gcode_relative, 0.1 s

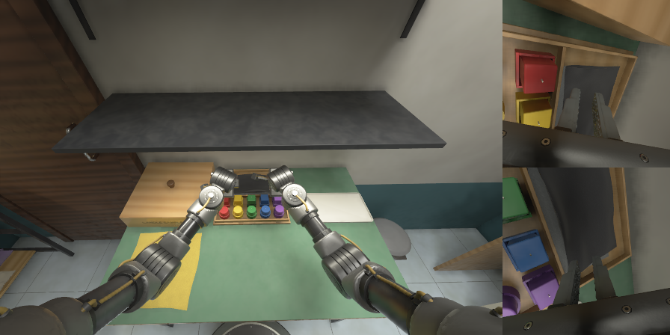R 662 -95 855, 54 2 -84, 84 2 54, 19. L 657 95 854, 54 1 -84, 84 1 54, 19. Base. Head 0 46. Camera 131 0 1515, 70 0 -72, 0 -100 0

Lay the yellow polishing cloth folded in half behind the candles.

T1 G91 G1 X-4.8 Y0.1 Z7.9 A0.0 B0.0 C0.0 S52.5
T2 G91 G1 X-4.9 Y-0.1 Z7.6 A0.0 B0.0 C0.0 S51.5
